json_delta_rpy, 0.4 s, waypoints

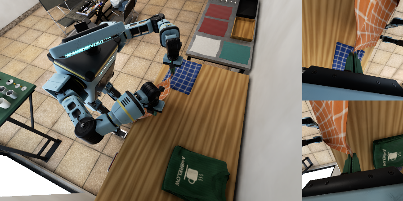R 536 -158 1080, 6 -1 -100, 100 1 6, 2. L 536 161 1087, 6 -1 -100, -100 0 -6, 2. Base. Camera 697 -492 1852, -24 45 -86, 92 38 -5

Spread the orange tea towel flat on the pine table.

{"right": {"position": {"x": 59.5, "y": 1.1, "z": 1.2}, "rotation": {"roll": 0.1, "pitch": -4.5, "yaw": 0.1}, "grip": 0.00}, "left": {"position": {"x": 59.5, "y": 0.3, "z": 1.4}, "rotation": {"roll": -0.1, "pitch": -4.4, "yaw": 0.0}, "grip": 0.01}, "base": {"forward": -0.1, "left": 0.3, "turn_left": 0.0}}
